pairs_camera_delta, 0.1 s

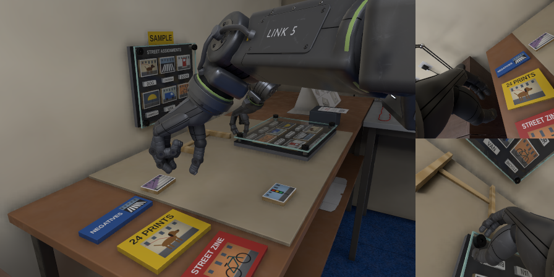R 117 -22 1090, 3 95 32, -63 -23 74, 30, tips 13 18 104, 20 61 105, 5 61 105, -9 35 53, -18 33 48. L -41 43 474, 2 95 32, 95 8 -29, 25, tips 12 -20 104, 20 -58 106, 5 -59 105, -8 -34 55, -18 -33 50. Base. Camera 394, -2 -95 -32

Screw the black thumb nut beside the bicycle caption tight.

R: position x=+2 y=-2 z=+0 rotation rx=-0.8 ry=-31.3 rz=-10.2 grip=+1 thumb thumb_x=+0 thumb_y=+0 thumb_z=+0 index index_x=+0 index_y=+0 index_z=+0 middle middle_x=+0 middle_y=+0 middle_z=+0 ring ring_x=+0 ring_y=+0 ring_z=+1 little little_x=+0 little_y=+0 little_z=+1 | L: position x=+1 y=-1 z=+0 rotation rx=-0.1 ry=+0.0 rz=+0.0 grip=-1 thumb thumb_x=+0 thumb_y=+0 thumb_z=+0 middle middle_x=+0 middle_y=+0 middle_z=+1 little little_x=+0 little_y=+0 little_z=+0 | base forward=+0 left=+0 turn_left=+0.0
